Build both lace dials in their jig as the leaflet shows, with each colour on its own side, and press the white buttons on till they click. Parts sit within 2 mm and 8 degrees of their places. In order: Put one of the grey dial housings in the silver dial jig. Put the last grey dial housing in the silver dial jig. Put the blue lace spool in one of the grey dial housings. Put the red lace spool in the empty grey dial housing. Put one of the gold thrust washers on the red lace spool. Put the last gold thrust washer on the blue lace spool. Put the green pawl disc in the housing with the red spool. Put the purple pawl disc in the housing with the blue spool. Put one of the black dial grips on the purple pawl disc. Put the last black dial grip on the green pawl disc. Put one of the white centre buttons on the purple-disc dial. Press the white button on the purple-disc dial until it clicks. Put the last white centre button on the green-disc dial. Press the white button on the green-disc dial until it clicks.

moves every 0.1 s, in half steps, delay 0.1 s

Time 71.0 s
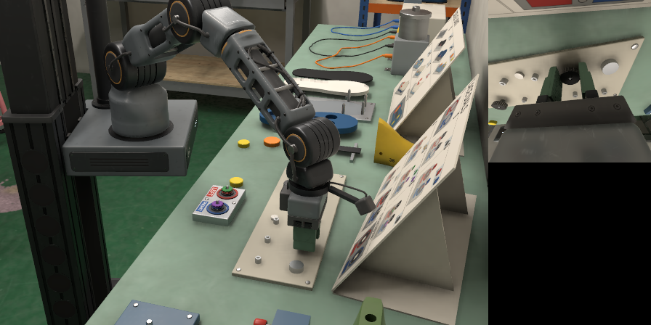C527 R528652456500600500471500404031e480563514

R494470505
R464470526
R433478548
R419484557
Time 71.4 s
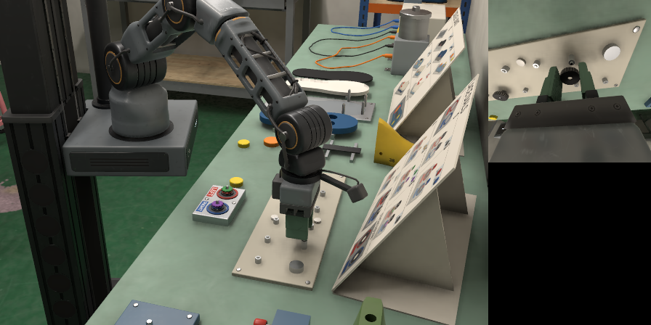C527 R522647460500600499471500404031e477557517

R419490560
R418494562
R416496560
R416500560
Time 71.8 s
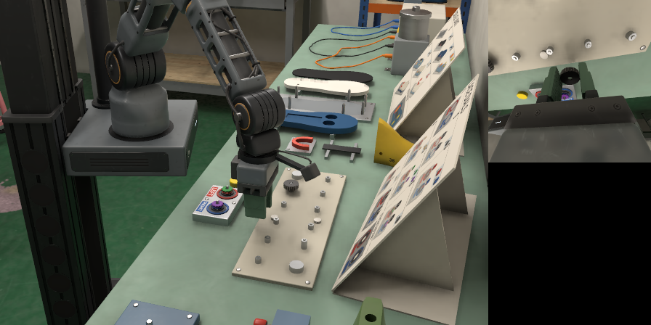C527 R504645473500600499471499404031e467543526

R422502557
R441504544
R463504527
R481504513
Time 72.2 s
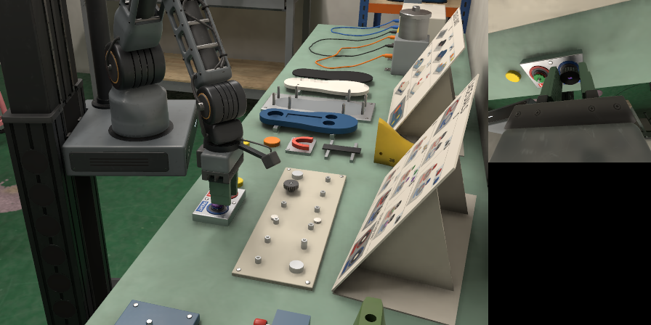C527 R489645484500600500471500404031e458535533

R491502506
hold
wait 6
R500502500
hold
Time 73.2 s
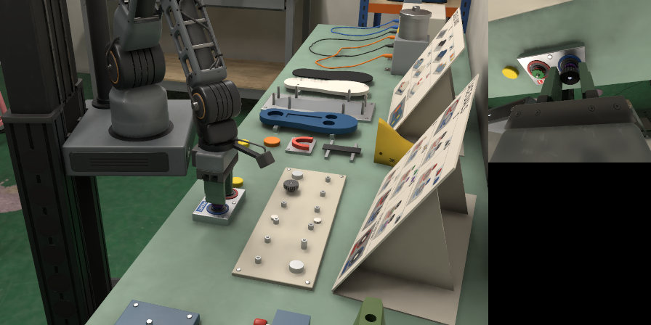C527 R488646485500600500471500404031e457534534

R499504502
R499506502
R500506500
R500508500
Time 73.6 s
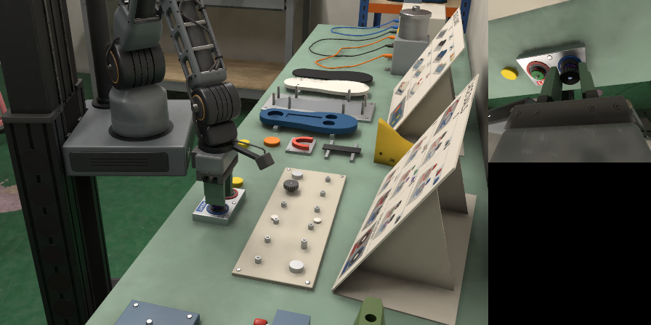C527 R487647485500600500471500404031e457534534

R500510500
R500512500
R500512500
R500510500
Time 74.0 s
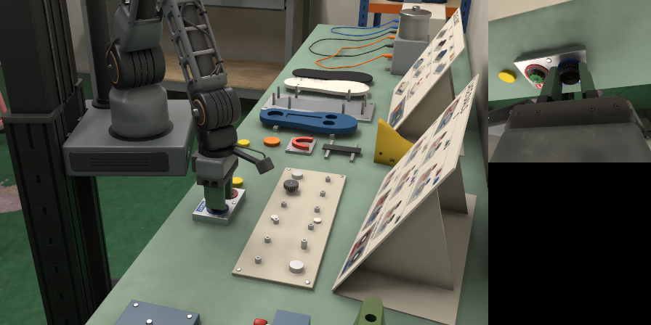C527 R487649485500600500471500404031e458535533

R500508500
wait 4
R500500500500500500510
R500500500500500500506
hold
hold
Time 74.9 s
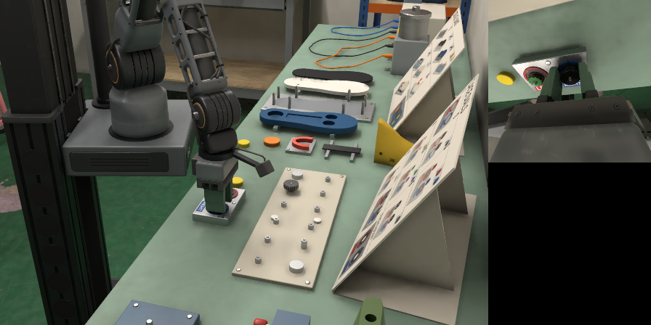C527 R487650485500600500471500404031e458535532

hold
hold
R500496500
R500482500
